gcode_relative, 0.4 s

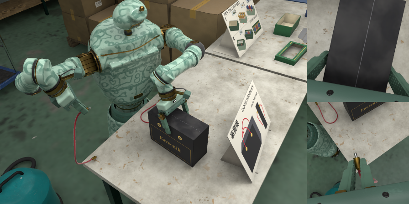R 523 -375 319, 2 41 -91, 100 -4 1, 11. L 628 -51 146, 33 9 -94, 25 -97 0, 110. Base. Camera 1243 -482 913, -67 36 -65, 52 85 -7

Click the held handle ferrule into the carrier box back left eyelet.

T1 G91 G1 X-2.3 Y19.8 Z-0.1 A0.3 B-0.6 C1.0 S0.0
T2 G91 G1 X-6.8 Y-1.4 Z17.5
